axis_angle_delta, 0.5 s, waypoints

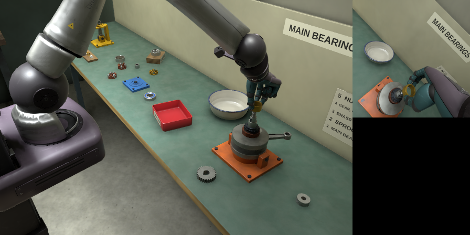R 586 -206 222, 0 0 -100, 99 10 0, 27, tips 16 27 124, 24 68 125, 6 70 125, -10 41 57, -22 41 52. Base. Camera -71 -602 692, 53 62 -58, 75 -66 -1

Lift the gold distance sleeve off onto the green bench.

position: -3.3 -9.1 -0.9; rotation: 0.18 0.95 -0.26 0.1; gripper: 1.2; thumb: 0.2 3.3 -1.3; index: -0.2 -1.5 -0.5; middle: -0.1 -1.8 -0.7; ring: 0.0 0.2 -0.1; little: 0.0 0.0 0.0
base: 0.0 0.0 0.0
